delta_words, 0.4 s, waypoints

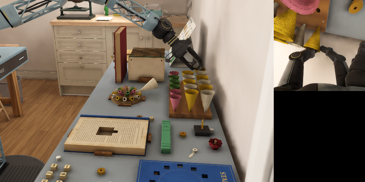R 318 448 1389, 68 68 -28, 17 22 96, 2, tips 0 -14 176, 30 124 157, 0 11 179, -30 124 157. Base. Camera 1379, 0 38 92, 100 0 0

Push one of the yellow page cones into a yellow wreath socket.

R up 2 close 2t500506497i500495504m500490496r500495504 B500500500
